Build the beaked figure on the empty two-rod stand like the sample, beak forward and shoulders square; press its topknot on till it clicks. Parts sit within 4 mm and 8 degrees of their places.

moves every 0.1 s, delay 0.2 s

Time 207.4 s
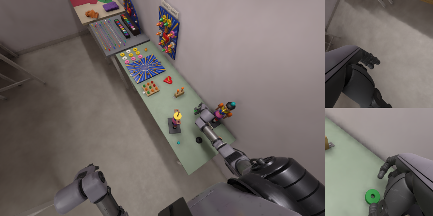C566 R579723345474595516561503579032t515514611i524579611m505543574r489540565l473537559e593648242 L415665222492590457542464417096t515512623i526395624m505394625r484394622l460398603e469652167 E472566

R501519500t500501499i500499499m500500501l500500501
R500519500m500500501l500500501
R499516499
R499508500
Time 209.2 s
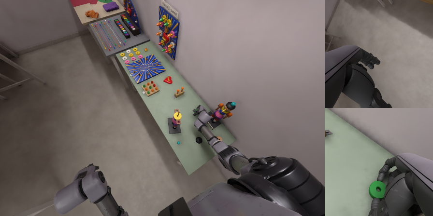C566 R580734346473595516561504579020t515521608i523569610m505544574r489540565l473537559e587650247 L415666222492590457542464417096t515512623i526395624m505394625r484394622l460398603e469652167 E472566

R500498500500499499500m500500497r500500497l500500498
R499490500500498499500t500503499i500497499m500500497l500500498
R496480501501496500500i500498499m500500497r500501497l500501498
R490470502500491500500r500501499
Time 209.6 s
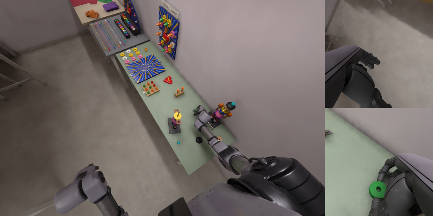C566 R580734346474595515560504580018t515522608i523568609m505544570r489540561l473538556e587650247 L415665222492590457542464417096t515512623i526395624m505394625r484394622l460398603e469652167 E472566

R483463502500486500500t501502500
R479459503500483500500r500500501
R479459503500482500500
R477459504500482501500t500503499i500496499
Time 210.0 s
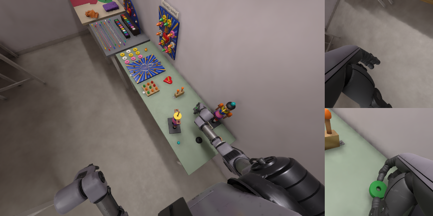C566 R575722347472595513549503587018t515523608i523569609m505544567r488541559l473538554e593649243 L415665222492590457542464417096t515512623i526395624m505394625r484394622l460398603e469652167 E472566

R477459503499482501500i500495499m500501499r500500499l500501499
R477458502499482500500t500504499m500501498r500501498
R477458502500482500500m500501498l500501498
R477458500500482501500i500495498m500500498r500501498
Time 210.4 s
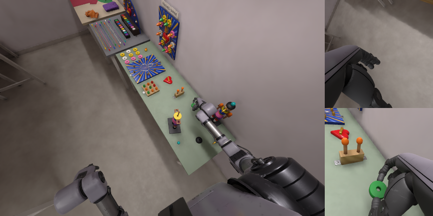C566 R565704347470595504524503597019t516523608i523568609m505544567r488541560l473539554e599646244 L415665222492590457542464417096t515512623i526395624m505394625r484394622l460398603e469652167 E472566

R478459498499482501500m500500498r500501498
R478458495500482500500l500501499
R479459493500482500500
R479459490499482500500
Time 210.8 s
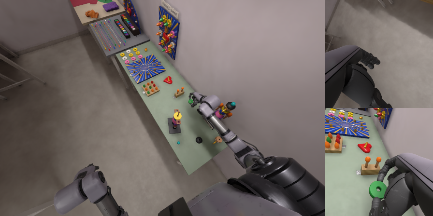C566 R555685347470595496497503600019t515523608i523568609m505545564r488543557l472540552e605642249 L415666222492590457542464417096t515512623i526395624m505394625r484394622l460398603e469652167 E472566

R480459489499482501500
R480459489500483501500
R480459488500483500500
R478460485499482500500
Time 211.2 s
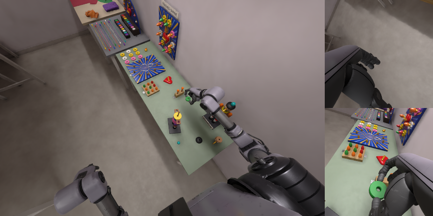C566 R546667342472595488470503595019t515523609i523568609m505545563r488543556l472541551e610638256 L415666222492590457542464417096t515512623i526395624m505394625r484394622l460398603e469652167 E472566

R479465481499482501500
R480473473499483501500
R481482465499483500500
R482492460499483500500
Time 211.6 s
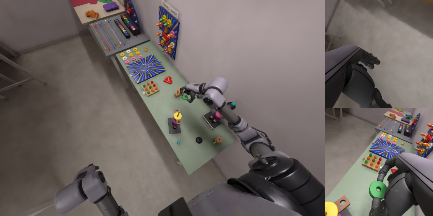C566 R537651335477595481446503584019t515523609i523568609m505545563r488543556l472541551e611634265 L415665222492590457542464417096t515512623i526395624m505394625r484394622l460398603e469652167 E472566

R484501461499483501500
R489508470499487501500
R493510480500491500500
R497507491500495500500i500496499
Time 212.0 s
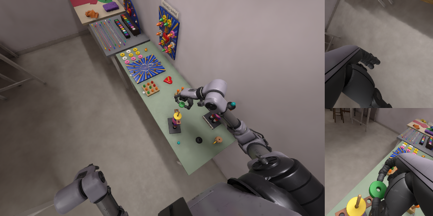C566 R529646318482595476426503567019t515523609i523568609m505545563r488543556l472541551e608637262 L415666222492590457542464417096t515512623i526395624m505394625r484394622l460398603e469652168 E472566

R499503498t501502499i500498499m500500501r500499501l500499501
R500501501499500500500m500500502r500499502l500499502
Rt500502499m500499503r500499503l500499502
Rm500499503l500499502
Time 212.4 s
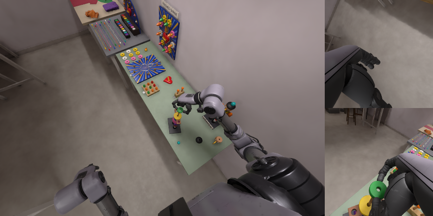C566 R528649313484595474420503560019t515523609i523568609m505545564r488543556l472540551e605640258 L415666222492590457542464417096t515512623i526395624m505394625r484394622l460398603e469652168 E472566

R500502500
R500504500
R500505500
R500505500
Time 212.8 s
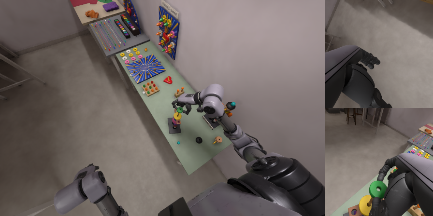C566 R528649313484595474420504560018t515523608i523569609m505544567r488542559l473539554e604640258 L415666222492590457542464417096t515512623i526395624m505394625r484394622l460398603e469652167 E472566

R500505500
R500505500
R500507500
R500510500
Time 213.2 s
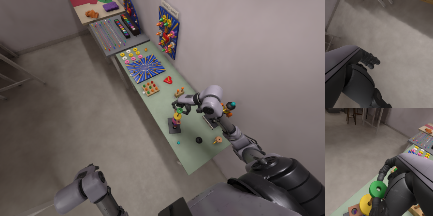C566 R528652313484595474420504560018t515523608i523569609m505544567r488542559l473539554e603641257 L415666222492590457542464417096t515512623i526395624m505394625r484394622l460398603e469652167 E472566

R500515500
R500520500
R500527500
R500532499
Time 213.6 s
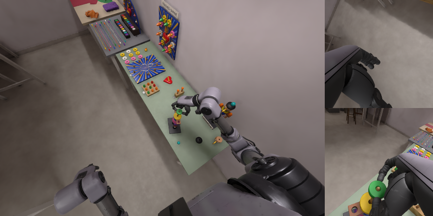C566 R528656313484595473420504560018t515523608i523569609m505544567r488542559l473539554e601643254 L415666222492590457542464417096t515512623i526395624m505394625r484394622l460398603e469652167 E472566

R500529499
R500522500
R500512501
R500504500
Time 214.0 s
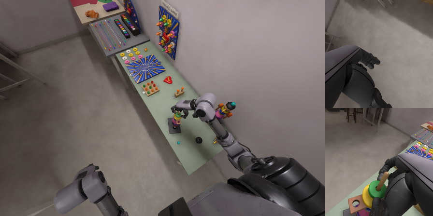C566 R527669312484595473420504560018t515523608i523569609m505544567r488542559l473539554e597647247 L415665222492590457542464417096t515512623i526395624m505394625r484394622l460398603e469652168 E472566

hold
hold
R500500500t501501500i500498500m500500501r500499501
R500501500t500501500i500499500m500500501r500500501
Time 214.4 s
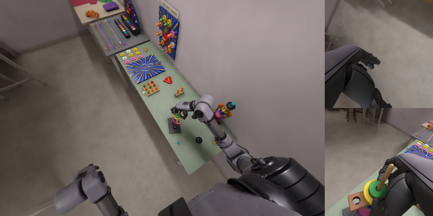C566 R527672313484595474420504560018t515523608i523569609m505544567r488542559l473539554e596647245 L415666222492590457542464417096t515512623i526395624m505394625r484394622l460398603e469652167 E472566

Rt500499500i500501500m500500499r500501500
Rm500500499r500501499
Rt500499500i500501500
R501499501t500498500i500501500
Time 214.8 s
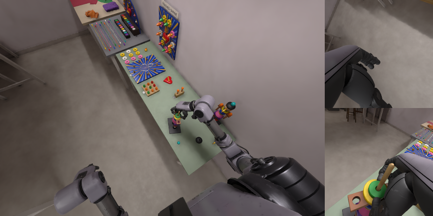C566 R527672313484595474420504560019t515523608i523569610m505544568r488542560l473539554e595647245 L415666222492590457542464417096t515512623i526395624m505394625r484394622l460398603e469652167 E472566

R504493507t500497500i500503500
R508486515500501500500t500494500i501506500m500500502r500499502l500500502
R511484527501506500500m500500505r500498504l500499503
R513487536501512499500i500504500m500500505r500499505l500499504
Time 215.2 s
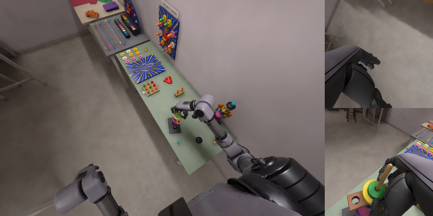C566 R528671314484595474420504560022t515520608i523571610m505544567r488542559l473539554e597646247 L415665222492590457542464417096t515512623i526395624m505394625r484394622l460398603e469652167 E472566

R513492542501516499500m500500504r500499504l500499503
R513498546501517499500m500500503
R512505546502517499500r500499502l500500501
R512510546502518499500r500500501l500500501
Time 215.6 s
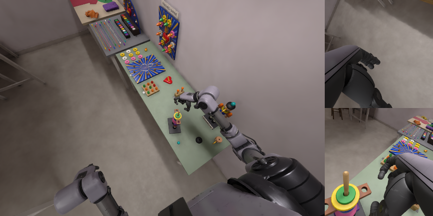C566 R533665329482596477431504572030t515515608i524577610m505543572r489541564l473538558e603641257 L415666222492590457542464417096t515512623i526395624m505394625r484394622l460398603e469652167 E472566

R511515545502518499500
R511518544502518498500
R510521543501518498500
R509523542501517498500
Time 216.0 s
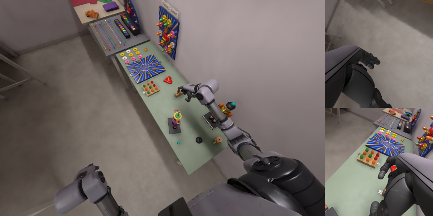C566 R539669349477596484452503588030t515515608i524577610m505543574r489540566l473538559e597642265 L415666222492590457542464417096t515512623i526395624m505394625r484394622l460398603e469652167 E472566

R510525542502518498500
R510525541502518497500
R509526540501517497500
R508526539501517498500
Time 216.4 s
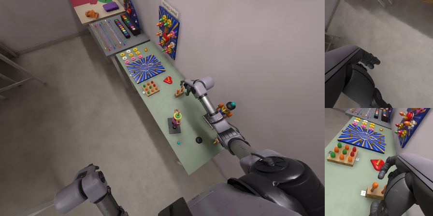C566 R543679369476597491477503597030t515515608i524577610m505543574r489540566l473538559e585642272 L415665222492590457542464417096t515512623i526395624m505394625r484394622l460398603e469652167 E472566

R508528538502518498500
R507528535502517497500
R505525526501513498500
R502519516501509498500
